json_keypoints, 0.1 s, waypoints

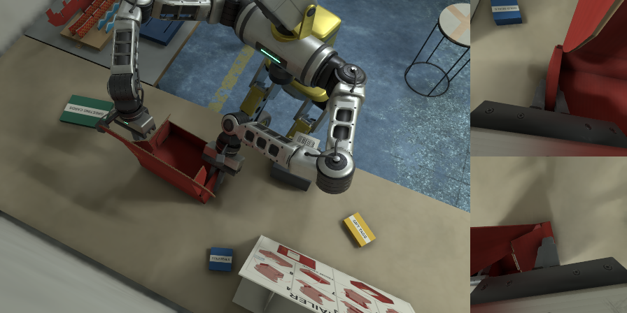R 543 -116 104, 17 13 -98, 19 -98 -10, 0. L 476 104 26, 63 13 -77, 20 -98 0, 13. Base. Camera 696 413 990, -31 -30 -90, -68 73 -1
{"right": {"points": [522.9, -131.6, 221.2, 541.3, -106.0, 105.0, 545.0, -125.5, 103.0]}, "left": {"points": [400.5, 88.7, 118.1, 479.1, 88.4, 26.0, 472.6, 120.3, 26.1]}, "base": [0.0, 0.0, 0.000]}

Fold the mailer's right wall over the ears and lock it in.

{"right": {"points": [522.6, -154.3, 210.9, 539.4, -105.0, 102.4, 543.0, -123.7, 96.3]}, "left": {"points": [400.4, 87.7, 109.3, 478.9, 93.3, 18.2, 475.0, 112.9, 18.2]}}
